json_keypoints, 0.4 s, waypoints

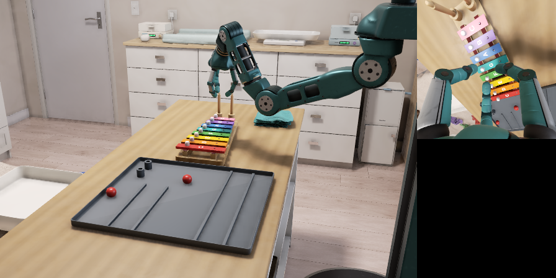R 590 -189 970, 7 -5 -100, -56 82 -8, 39, tips 0 -28 152, 24 14 153, -24 14 153. Base. Camera 186 1297 1366, 27 -89 -35, -96 -29 0
{"arm": {"points": [581.7, -182.3, 1089.5, 606.5, -212.8, 972.4, 573.4, -164.6, 967.5], "thumb": [0.0, -27.8, 152.4], "index": [24.2, 14.0, 152.8], "middle": [-23.7, 13.7, 152.6]}, "base": [0.0, 0.0, 0.000]}

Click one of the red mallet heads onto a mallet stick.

{"arm": {"points": [593.4, -43.1, 1071.4, 631.5, -66.0, 956.2, 590.7, -24.2, 949.3], "thumb": [0.0, -27.9, 152.4], "index": [24.6, 13.6, 152.7], "middle": [-23.6, 13.6, 152.5]}}
